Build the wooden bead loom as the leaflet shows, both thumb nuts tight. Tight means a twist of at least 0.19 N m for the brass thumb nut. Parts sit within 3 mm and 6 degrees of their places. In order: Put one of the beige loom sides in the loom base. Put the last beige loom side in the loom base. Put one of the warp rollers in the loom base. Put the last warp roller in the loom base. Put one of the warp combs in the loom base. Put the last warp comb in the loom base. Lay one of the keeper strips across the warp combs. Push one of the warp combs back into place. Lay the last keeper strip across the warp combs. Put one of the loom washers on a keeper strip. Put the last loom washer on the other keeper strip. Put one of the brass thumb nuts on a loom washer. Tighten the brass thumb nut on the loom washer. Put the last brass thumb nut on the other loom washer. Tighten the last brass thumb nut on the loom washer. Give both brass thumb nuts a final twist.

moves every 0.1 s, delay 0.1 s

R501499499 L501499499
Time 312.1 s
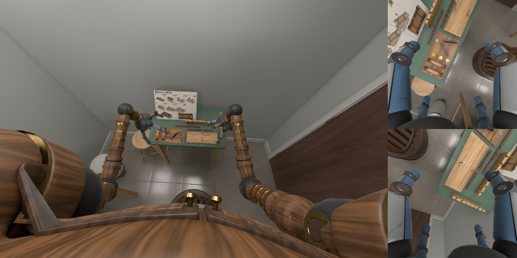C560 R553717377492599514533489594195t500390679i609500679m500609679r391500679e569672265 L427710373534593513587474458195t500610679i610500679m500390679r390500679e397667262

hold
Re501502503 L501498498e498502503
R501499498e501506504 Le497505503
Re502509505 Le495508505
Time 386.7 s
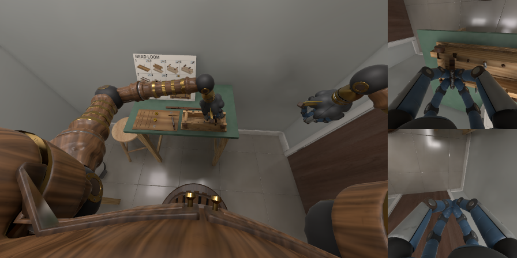C560 R641631343518595525570469564005t500487678i511500679m500512678r488500678e671584233 L531660368529594516432532434016t500518677i518498677m502483677r483501677e408604346

L500504499501501501500
L499504499
L498503499
L498502499
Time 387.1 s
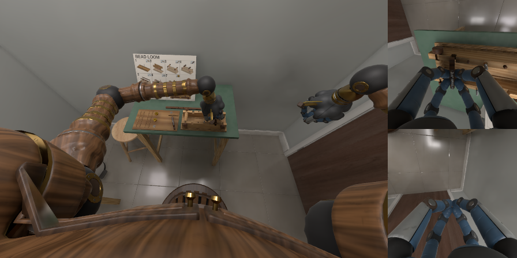C560 R641631343518595525570469564005t500487678i511500679m500512678r488500678e671584233 L531662368528594517431532435016t500518677i518498677m502483677r483501677e408605346

L498501499
L498500500
L498499500500500503500
L500499499500500507500
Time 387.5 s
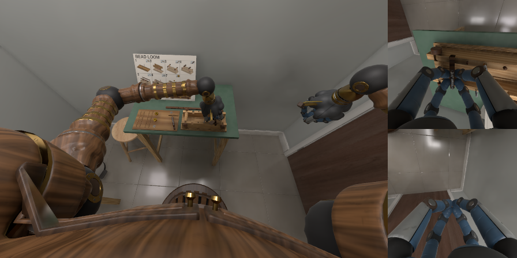C560 R641631343518595525570469564005t500487678i511500679m500512678r488500678e671584233 L531663368528595517431532435016t500518677i518498677m502483677r483501677e409604347

L502500499501500510500
L503500498501500513500e533479515
L503501499501500514500t501494496r506493497
L503501499501500513500
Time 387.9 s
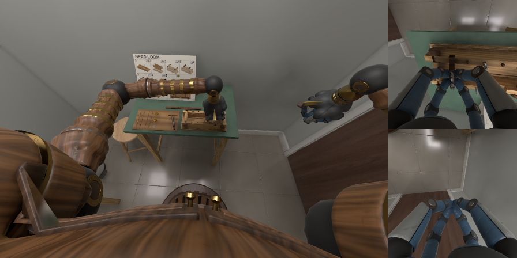C560 R641631343518595525570469564005t500487678i511500679m500512678r488500678e671584233 L532663368512598517427520435016t500518677i518498677m502482677r483501677e421597352

L502502498501500509500
L501503499501500506500
L500503499
L499503499
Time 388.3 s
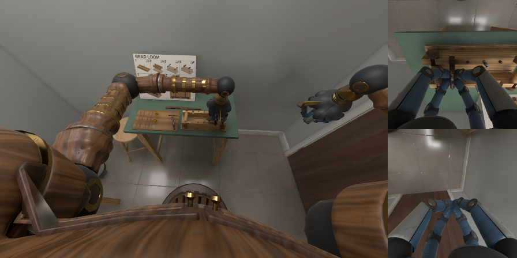C560 R640631343518595525570469564005t500487678i511500679m500512678r488500678e671583233 L532665368499598518425512435016t500518677i518498677m502482677r483501677e428594354

L499504499
L499504499
L499499499
hold
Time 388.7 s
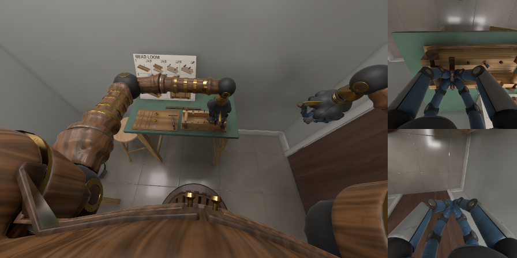C560 R640631343518595525570469564005t500487678i511500679m500512678r488500678e671584233 L533666369499598519425512435015t500518677i518498676m502483677r483501677e429595354

hold
hold
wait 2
L500500499t501494497i494504497m496506496r505496497
L500501499t500497499i497503499m497503499r502497499
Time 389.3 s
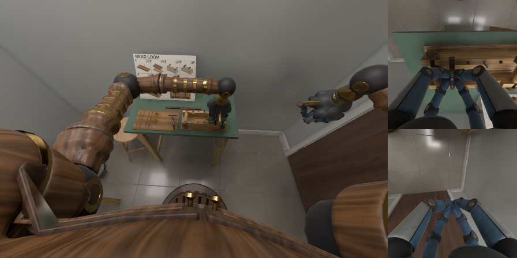C560 R640631343518595525570469564005t500487678i511500679m500512678r488500678e671584233 L533665368499598519425512435016t500518677i518498677m502483677r483501677e429595354

L499501499t500501500i501500500m500499500r499500500
Lt500501500
Lt500502500i502501500m499498500r498499500
Lt500502500i502501500m499498500r498499500
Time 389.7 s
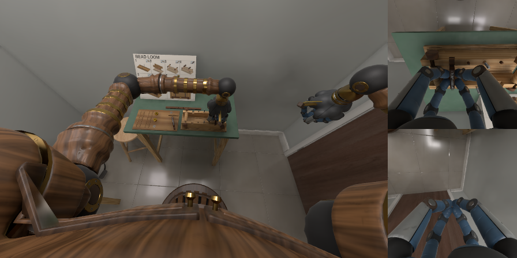C560 R640631343518595525570469564005t500487678i511500679m500512678r488500678e671584233 L533666368499598518425512435019t500520677i519497677m502481677r481502677e429595354

Lt500504500i504501500m499496500r496499500
Lt500507500i507502501m499492501r492499501
Lt500506501
L499498499m499495501
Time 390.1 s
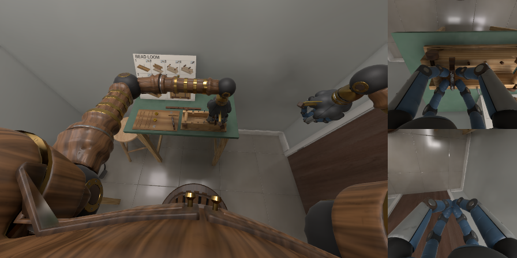C560 R640631343518595525570469564005t500487678i511500679m500512678r488500678e671584233 L533666368499598518425512435033t500527678i525499678m501474678r474501677e429595354

L499492499t500503501i504501501m499497501r497499501
L499484499m499498501r498499501
L497476500499499500500
L494471500499499499500
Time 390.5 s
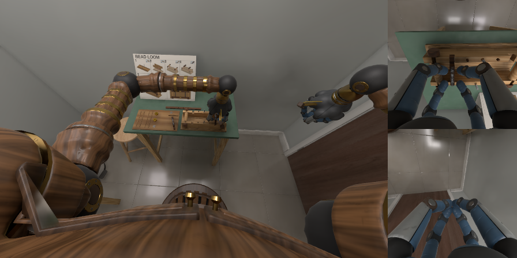C560 R640631343518595525570469564005t500487678i511500679m500512678r488500678e671584232 L533661368499598518425512435038t500529679i529500678m500471679r472500678e428594354

L480474499500499496500e476491499
L463480499501497493500r499500500e451499492
L450487500503496490500e436507483
L444493499505495490500e428512475
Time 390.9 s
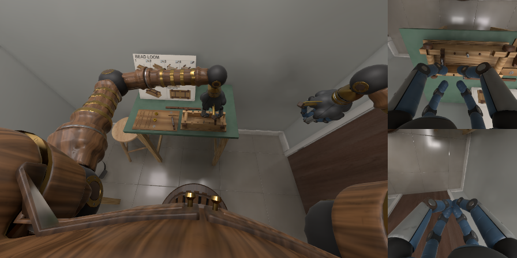C560 R640631343518595525570469564005t500487678i511500679m500512678r488500678e671584232 L519651368509597521429520432039t500530679i529500678m500471679r471500679e408592351

L441497499505493493500e434510472
L442499499503492497500e443505472
L442502500499492501500e451504472
L442505500496492503500e458501473
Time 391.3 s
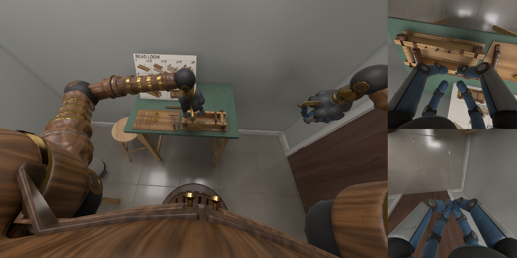C560 R641631343518595525570469564005t500487678i511500679m500512678r488500678e671584232 L494650369512596526439528426039t500530679i529500678m500471679r471500679e382595337

L445509501488493504500e466499477
L450512502480494504500e480498485
L459516503477496504500
L467518503477497503500
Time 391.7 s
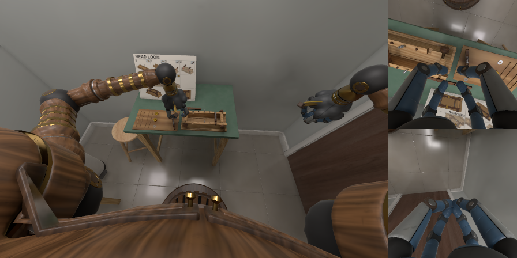C560 R641631343518595525570469564005t500487678i511500679m500512678r488500678e671584233 L472656368506600503445506417039t500530679i529500678m500471679r471500679e371595329

L477521502482497502500
L486524501488498502500
L492521499493499501500
L496514499
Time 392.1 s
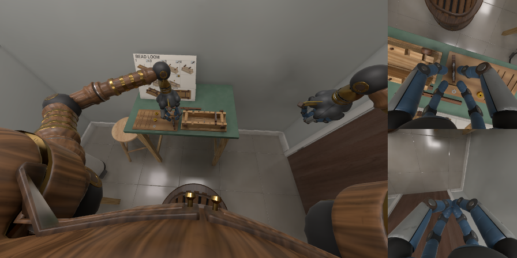C560 R641631343518595525570469564005t500487678i511500679m500512678r488500678e671584232 L465665368505598482447488416039t500530679i529500678m500471679r471500679e371600327

L499509499
L500505499
L500502500
L499501500
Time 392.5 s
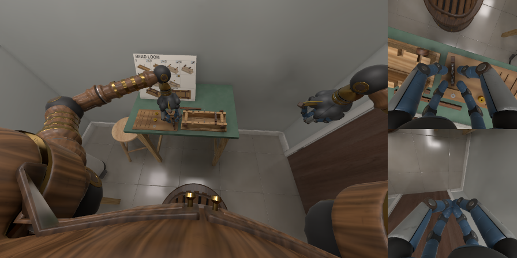C560 R641631343518595525570469564005t500487678i511500679m500512678r488500678e671584232 L465668368505598482447487416039t500530679i529500678m500471679r471500679e372602327

hold
L499500499
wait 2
L499506499e501500501
L499513499
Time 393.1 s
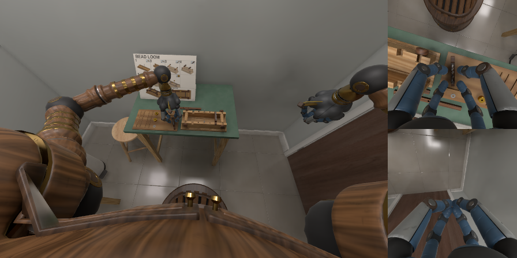C560 R641631343518595525570469564005t500487678i511500679m500512678r488500678e671584232 L465669368505598483447488416039t500530679i529500678m500471679r471500679e372602327

L499516499
L499516499500499500500
L499513499
L499509498
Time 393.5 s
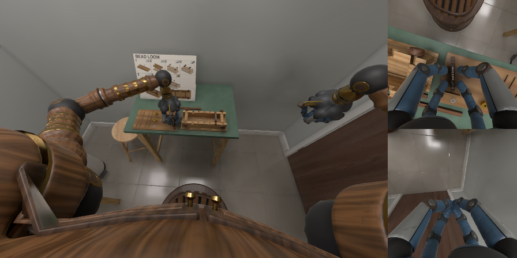C560 R641631343518595525570469564005t500487678i511500679m500512678r488500678e671584232 L464676368504598482448487416039t500530679i529500678m500471679r471500679e372605326

hold
hold
hold
Lt500495500i495500500m500506500r505500500
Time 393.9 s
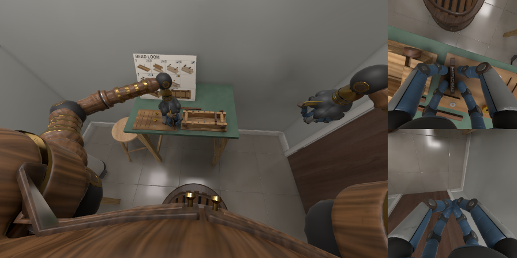C560 R641631343518595525570469564005t500487678i511500679m500512678r488500678e671584232 L464678368505598482448487415039t500530679i529500678m500471679r471500679e372606326

Lt500489500i490500500m500511500r511500500
Lt500488500i489500500m500512500r512500500
Lt500498499i497500499m500504498r503500499
Lt500497497i493500496m500507495r506500496
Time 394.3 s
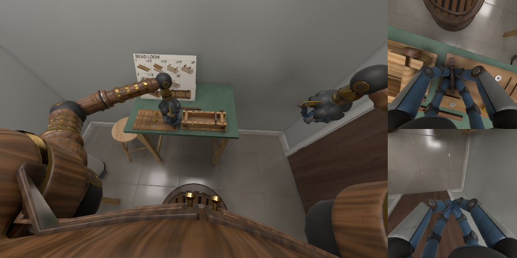C560 R641631343518595525570469564005t500487678i511500679m500512678r488500678e671584232 L464678368504598482448487415020t500520679i521500679m500480680r479500679e372606326

Lt500494496i489500494m499511494r510499494
L499494499t500493497i490501495
L499485499i493502496m498508496r508498496
L501471499503502498500i494504497m497507496e495486502
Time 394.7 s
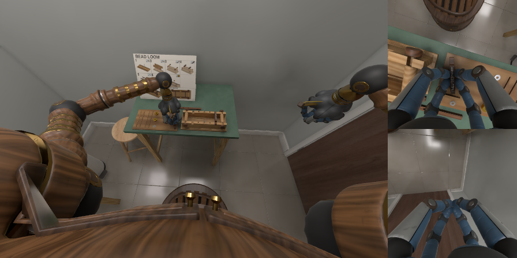C560 R641631343518595525570469564005t500487678i511500679m500512678r488500678e671584232 L464675368504598483448487415015t500519677i517498676m502484677r482502677e372604326

L505456499507505495500i495505497m496507496r506496496e491482500
L515449500508509493500i495506497e495482504
L530452501507512491500e507485512
L544465503503513490500t500494497i494506497m495506497r506495497e520493519
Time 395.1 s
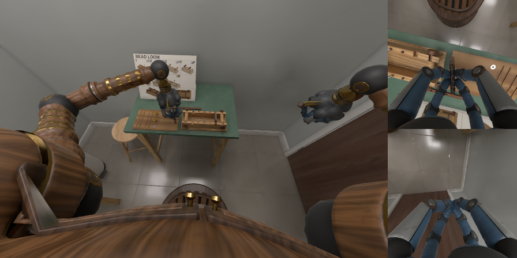C560 R641631343518595525570469564005t500487678i511500679m500512678r488500678e672584233 L472655369513599492437502422015t500519678i517498676m502484677r482502676e371597328

L552482505498513489500e532504523
L550500504494511489500i494507497r506494497e533514519
L538514503494508491500e527519511
L523519502496505493500e518519504
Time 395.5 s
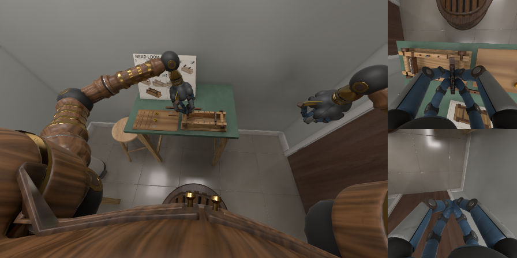C560 R641631343518595525570469564005t500487678i511500679m500512678r488500678e671584232 L493653371524596483426507433015t500519677i517498676m502484677r482502676e383601336

L509518500
L501513499i494508497m494506497r507494497
L499508499
L499505499500500499500
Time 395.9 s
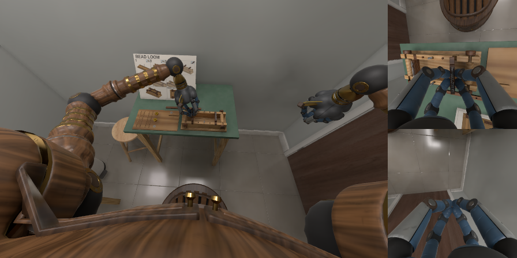C560 R641631343518595525570469564005t500487678i511500679m500512678r488500678e671584232 L496659371527594482425509434016t500519678i517499677m502483677r482502677e385605335

L499503499
hold
Lt500493496m493506496r507493496
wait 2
L499500500501500501500
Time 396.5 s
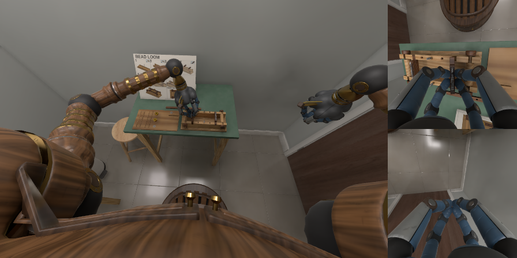C560 R641631343518595525570469564005t500487678i511500679m500512678r488500678e671584232 L496660371528594481425509434016t500518677i518499677m502483677r482501677e385606335

L499502501501501502500
L500503502501502503500
L500504502
L499504501
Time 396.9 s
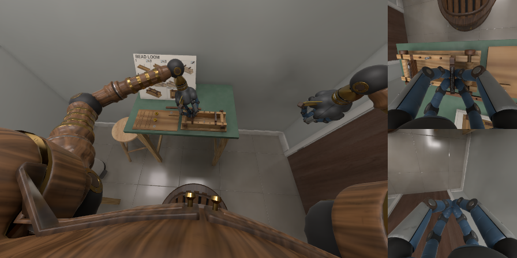C560 R641631343518595525570469564005t500487678i511500679m500512678r488500678e671584232 L496661372524595482424507436016t500518677i518499677m502483677r482501677e386605336

L498503499
L499502499
L499501499
L498500499
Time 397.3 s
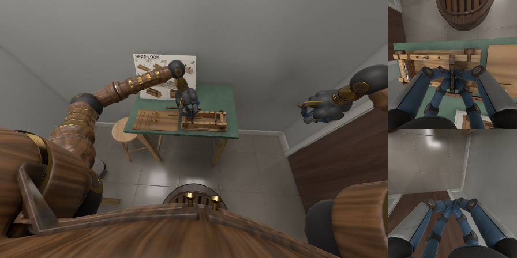C560 R641631343518595525570469564005t500487678i511500679m500512678r488500678e671584232 L496663372524595482424507436016t500518677i518499677m502483677r482501677e386606336

L498499499500500502500
L499499499500500506500
L501500499500500510500
L503500499501500513500
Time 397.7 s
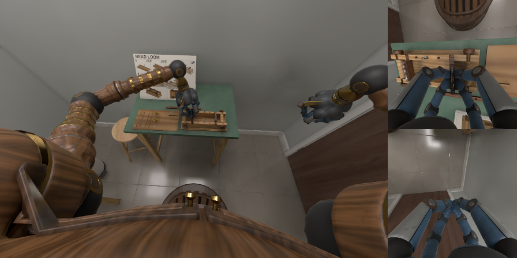C560 R641631343518595525570469564005t500487678i511500679m500512678r488500678e671584232 L495663372519597482424503436015t500518677i517498677m501483677r482501677e390602339

L504501499501500514500e526479520
L504501499501500513500
L502502499501500510500
L501504499501500506500
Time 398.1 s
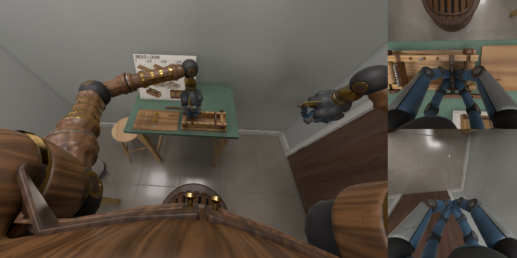C560 R641631343518595525570469564005t500487678i511500679m500512678r488500678e671584232 L497664372500599483425488435016t500518677i517498677m502483677r482501677e400595347

L500504499501500503500
L499504499
L499503499
L499503499
